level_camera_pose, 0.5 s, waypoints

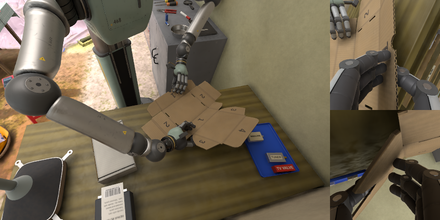R 135 612 300, 68 49 55, -49 -26 83, 16, tips 0 -21 145, 23 21 148, 0 13 146, -23 13 146. L 82 620 557, -14 52 -84, -50 70 51, 0, tips 0 12 144, 23 -1 144, 0 -4 146, -23 -8 146. Base. Camera 674, 2 82 57, 100 -2 0
R534653325568549555451474583016t500500500i500500500m500500500r500500500 L521655389486552416450570551000t500500500i500500500m500500500r500500500 B500500500

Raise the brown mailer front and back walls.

R530653333570542558429531563000t500508497i500493498m500500499 L525659387485560422440557556000t500479489i500504498m500512494r500513495
